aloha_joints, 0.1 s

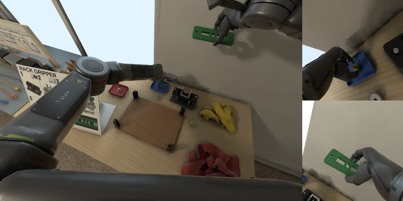R joints 108 54 -87 119 51 -83 79, 520 -226 402, 36 0 -93, 91 -22 36, 48, tips 16 14 124, 24 77 125, 6 77 126, -10 43 56, -22 42 51. L joints 80 -1 -116 53 58 -41 57, 610 -38 27, 4 11 -99, -94 35 0, 14, tips 16 -26 125, 15 -67 126, 7 -44 74, -10 -40 66, -21 -39 59. Torso joints 344. Base. Head 2 55. Camera 70 0 624, 56 2 -83, 4 -100 0
[1.402, -0.010, -2.024, 0.928, 1.015, -0.707, 0.989, 0.15, 0.016, -0.026, 0.125, 0.015, -0.067, 0.126, 0.007, -0.044, 0.074, -0.010, -0.040, 0.066, -0.021, -0.039, 0.059, 1.887, 0.950, -1.520, 2.070, 0.898, -1.448, 1.373, 0.50, 0.016, 0.014, 0.124, 0.024, 0.077, 0.125, 0.006, 0.077, 0.126, -0.010, 0.043, 0.056, -0.022, 0.042, 0.051, 0.344, 0.000, 0.000, 0.000, 0.036, 0.961]

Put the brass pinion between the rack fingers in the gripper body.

[1.403, -0.009, -2.024, 0.928, 1.015, -0.707, 0.990, 0.07, 0.015, -0.033, 0.125, 0.015, -0.061, 0.126, 0.007, -0.044, 0.073, -0.010, -0.040, 0.066, -0.022, -0.039, 0.059, 1.887, 0.950, -1.520, 2.070, 0.898, -1.448, 1.373, 0.34, 0.016, 0.029, 0.122, 0.023, 0.070, 0.124, 0.006, 0.069, 0.123, -0.010, 0.043, 0.056, -0.022, 0.042, 0.051, 0.344, 0.000, 0.000, 0.000, 0.036, 0.961]
